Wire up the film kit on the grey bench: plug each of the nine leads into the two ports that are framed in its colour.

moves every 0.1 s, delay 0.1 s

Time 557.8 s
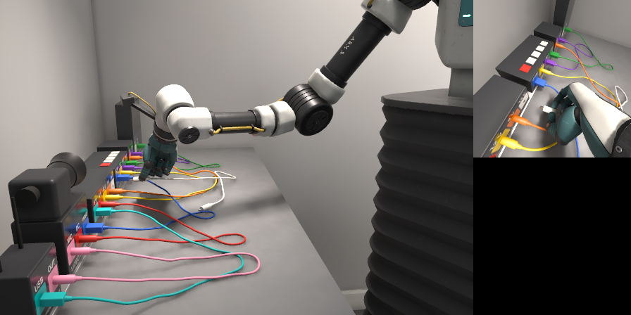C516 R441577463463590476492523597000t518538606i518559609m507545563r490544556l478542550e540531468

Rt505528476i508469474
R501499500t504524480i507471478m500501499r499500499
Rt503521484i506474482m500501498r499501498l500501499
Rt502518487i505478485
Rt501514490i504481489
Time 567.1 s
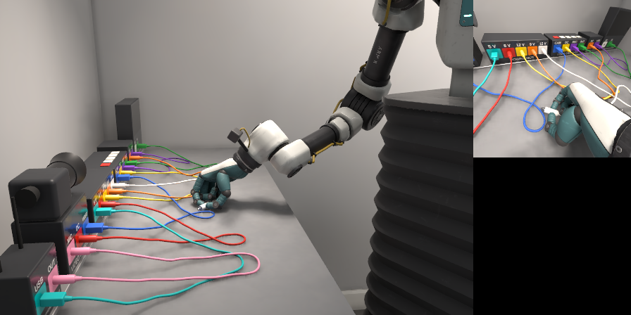C516 R481587453471587461420500560000t518537606i518557608m507544565r490540559l479540553e583534498

R500481499t503521485i505477483m500500497r500501497l500501498
R500480498t503517488i505480486m500500497l500501498
R500485498t502514491i504484489m500501498r499501498
R500490499l500501499
hold
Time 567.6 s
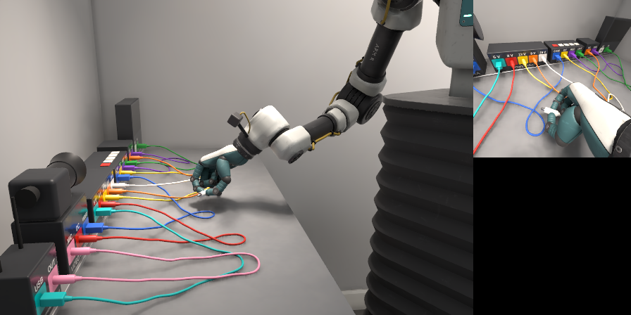C516 R481580453471587461420500560000t518536606i518557608m507544562r490541555l478541550e581530503

Rm500501501r500502500
hold
hold
R496490501501502500500
R492480505501506499500
R483473513501514499500
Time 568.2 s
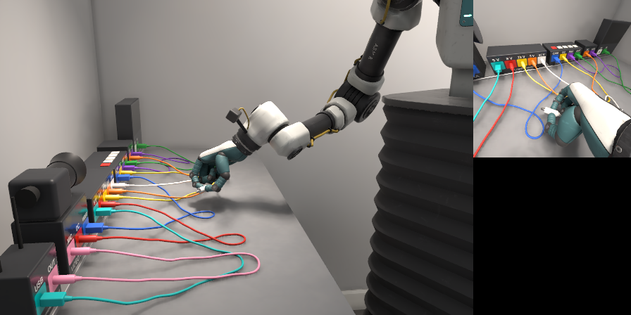C516 R479575455470588463422500563000t518536606i518556608m507545563r490543556l478542550e578529504

R474471521502521498500
R464478530503529497500t502517490i504483489l500500501
R457488536503535496500t503520487i505480486
R455496537503537496500t503523484i505478483
R459501534503534497500t504526481i506476480
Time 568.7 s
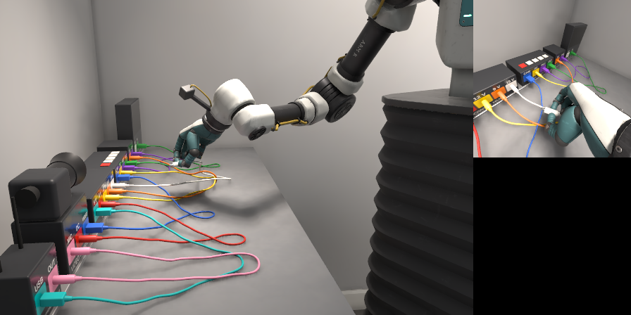C516 R459567472461591485465501594000t518536606i519556608m507545563r490543556l478542551e558530495

R470503525502526497500t505528478i507474477
R482503515501517498500t505530475i508472474
R492502507501509499500
Rt504528477i507472475
Rt504525481i507474479m500500499r500501499l500501499
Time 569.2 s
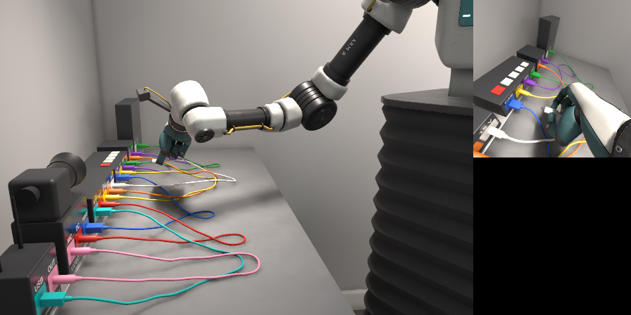C516 R450569480461592498493499600000t518537606i518557608m507545563r490543556l478542551e547531482

Rt503521485i505477483m500501497r500501498l500501498
Rt503517489i505480487
Rt502514491i504484489m500500499
R502498500m500499501r499500500l501500501
hold
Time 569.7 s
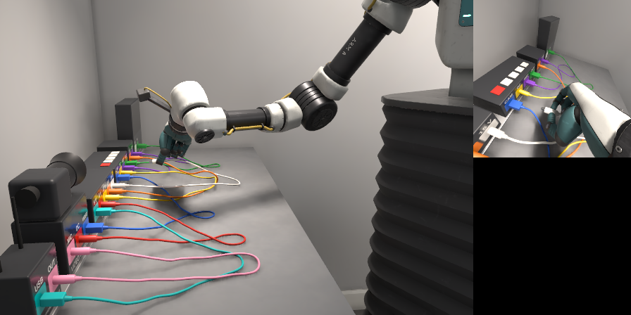C516 R450569480461592498493499600000t518536606i518557608m507546560r490544554l478543549e547531483

hold
Ri504484490m500500501r500499501l500499501
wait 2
B499499500
B498496500
B496491500
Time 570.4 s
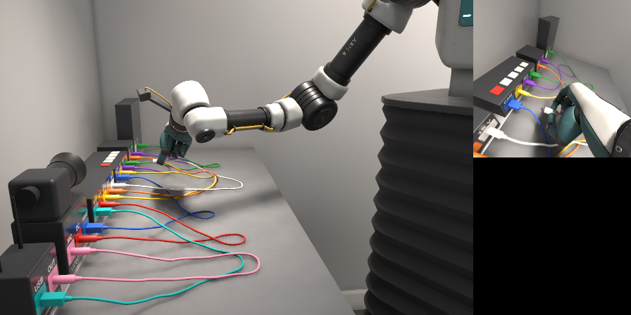C516 R450569481461592498493499600000t518536606i518556608m507545562r490543556l477542551e547531484

B493486500
B490481500
B489477500
B487474500
B485470500
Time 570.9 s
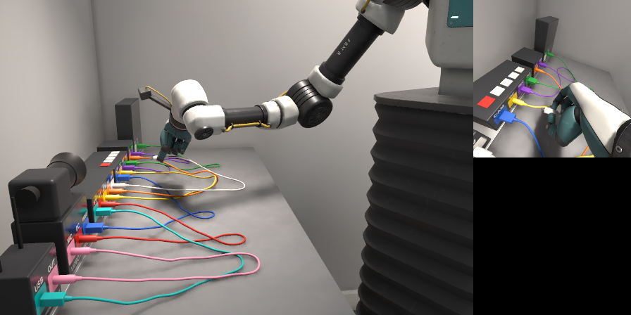C516 R448569492461592498493499600000t518536606i518556608m507545562r490543556l477542551e545531496

B484468500
B483466500
B482463500
B481461500
B480461500
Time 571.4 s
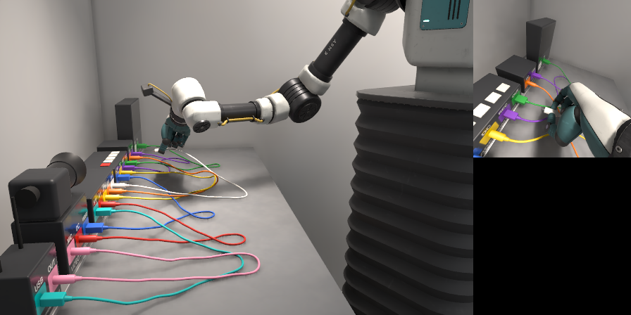C516 R445568512461592498493499600000t518536606i518556608m507545562r490543556l477542551e541531517

R501499500 B480462500
B481462500
B482463500
B483465500
B483467500
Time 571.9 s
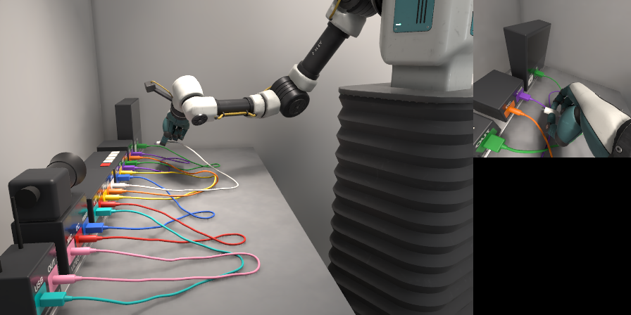C516 R441569536461592498493499600000t518536606i518556608m507545562r490543556l477542551e538531540

B484469500
B487473500
B489477500
B490481500
B492485500
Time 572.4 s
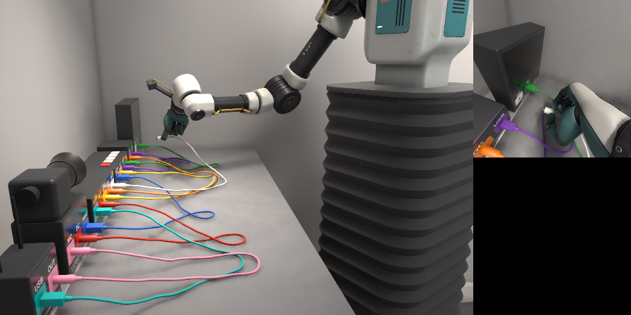C516 R439569552461592498493499600000t518536606i518556608m507545562r490543556l477542551e536531555

B495489500
B498494500
hold
hold
hold
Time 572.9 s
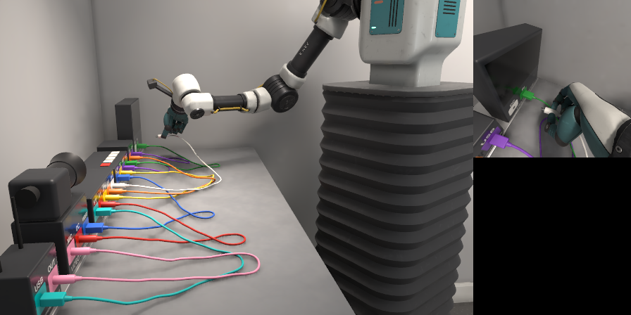C516 R438569557461592498493499600000t518536606i518556608m507545562r490543556l477542551e535531559

hold
hold
R496504500
R491511498
R486517496
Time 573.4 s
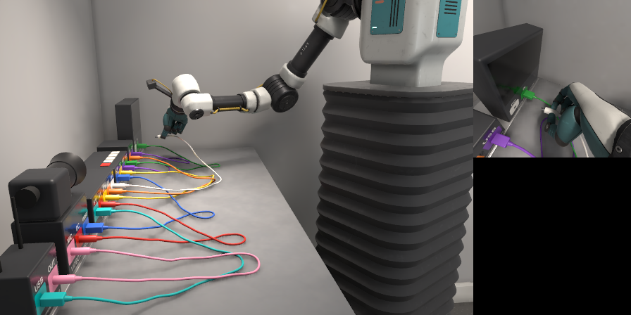C516 R437570556461592498493499600000t518536606i518556608m507545562r490543556l477542551e534532556

R482520496500500501500
R484516497t502517490i504483488m500500501l501500500
R489509499t503520488i505480486
R495503499
Rt502516491i504484489m500500499
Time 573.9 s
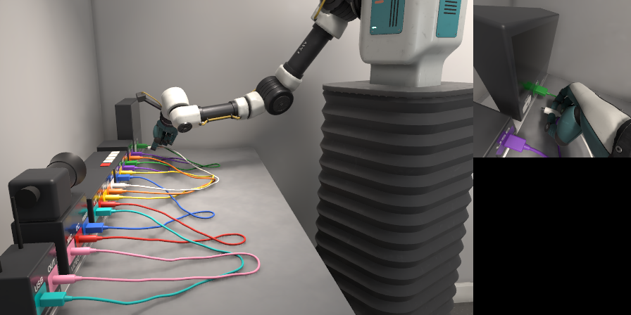C516 R429579555461592498493499600000t518536606i519556608m507545563r490543556l478542551e529531547

Rt502515491i503485490
hold
Rm500500501
hold
hold
